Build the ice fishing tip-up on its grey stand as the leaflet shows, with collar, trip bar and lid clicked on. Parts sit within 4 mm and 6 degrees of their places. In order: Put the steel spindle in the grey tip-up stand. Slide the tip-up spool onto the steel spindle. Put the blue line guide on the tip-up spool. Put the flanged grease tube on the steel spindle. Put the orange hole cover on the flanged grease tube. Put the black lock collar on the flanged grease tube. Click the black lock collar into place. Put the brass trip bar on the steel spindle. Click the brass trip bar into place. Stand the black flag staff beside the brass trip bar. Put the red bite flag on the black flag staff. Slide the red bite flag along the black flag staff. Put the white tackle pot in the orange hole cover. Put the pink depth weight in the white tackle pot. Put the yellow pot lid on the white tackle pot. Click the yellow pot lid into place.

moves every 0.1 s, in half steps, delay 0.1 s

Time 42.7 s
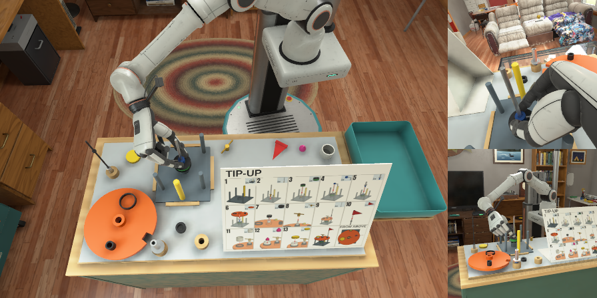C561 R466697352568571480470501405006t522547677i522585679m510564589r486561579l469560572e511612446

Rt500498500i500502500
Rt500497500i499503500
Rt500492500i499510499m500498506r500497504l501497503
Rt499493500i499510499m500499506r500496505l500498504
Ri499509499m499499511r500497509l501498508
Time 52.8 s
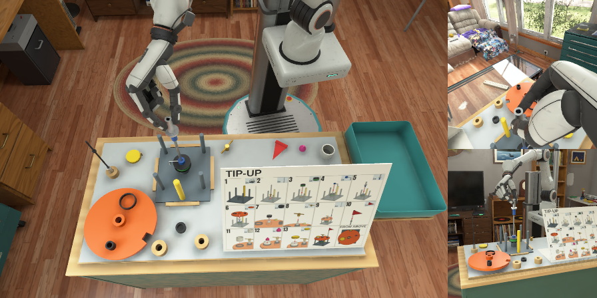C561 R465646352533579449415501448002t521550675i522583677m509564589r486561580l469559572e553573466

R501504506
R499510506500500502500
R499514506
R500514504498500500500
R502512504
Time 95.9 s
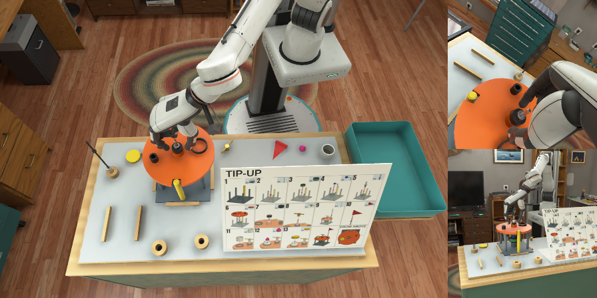C561 R466676351501600497400501498025t521534676i522599678m509561601r486557588l470555580e553580445

Rr500500503l501500502
Rm500501503r500500503l500501502
Ri499500500
Rl500501502
hold
R500498504
hold
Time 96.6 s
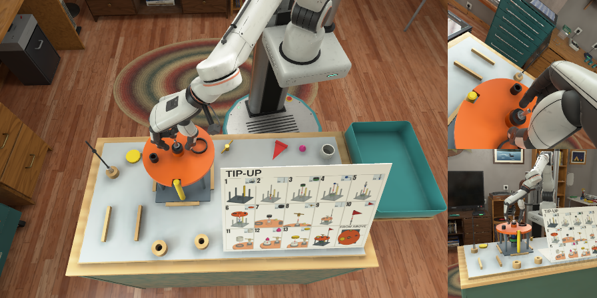C561 R466676351501600497400501498025t521534676i521600678m509562605r486557593l470556585e553580445

hold
hold
R503480506t500498500i500502500
R503456510t500500501i500499500
R504438514t500505499i500495499m500500499l500500499
R504442516t500502500i500498500m499500500l501500500
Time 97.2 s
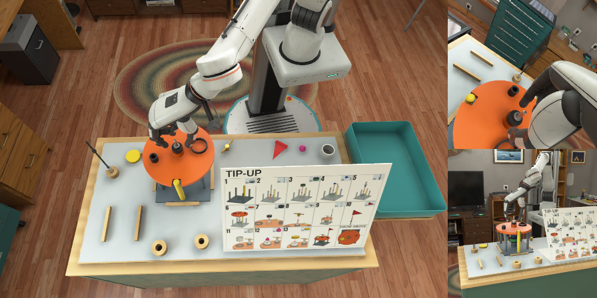C561 R466671352501600497400500498027t521533677i521601678m509562605r486557593l470556585e554579447

R510460519t500505499i500496499
R521484524t500499500i500501500m500500501
R532502533498500500500
R539512540
R544516545498500500500
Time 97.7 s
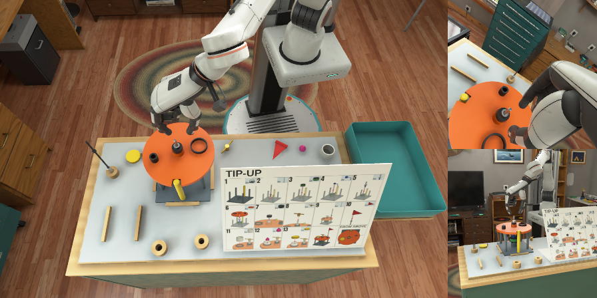C561 R470663357500600496400500498022t521536676i522598678m509561605r486557593l470556584e559575453

R548520545498500498500
R550522547
R548524547498500498500
R550528547
R551534544498498498500
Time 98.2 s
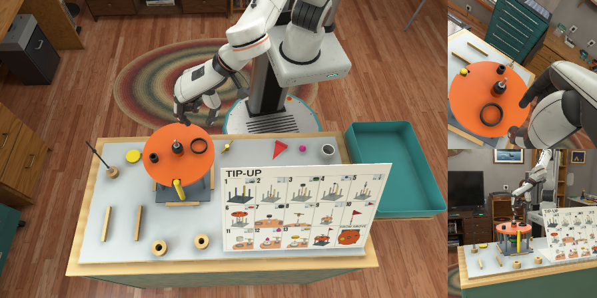C561 R483668368500600493400500498023t521535676i522599678m509561605r486557593l470556584e567570465

R553542540498498498500
R553552536496500498500
R547560527
R542568517496500498500
R533570506
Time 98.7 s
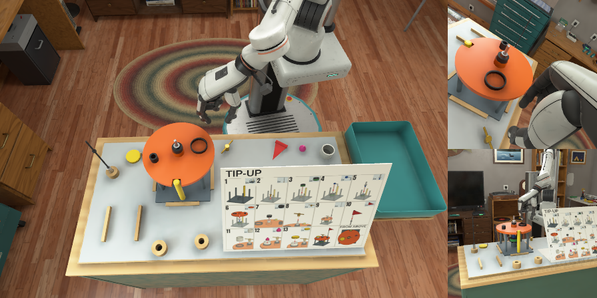C561 R498682378500599490400500497023t521535676i522599678m509561605r486557593l470556584e573568473

R524570497496500498500
R515568492
R511564493
R507552493498500500500
R504538496
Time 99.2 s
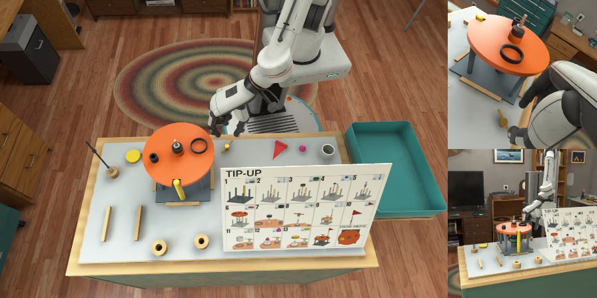C561 R503699376501599488400501497023t521535676i522599678m509561605r486557593l470556584e570570466

R500520500
hold
hold
hold
hold
hold
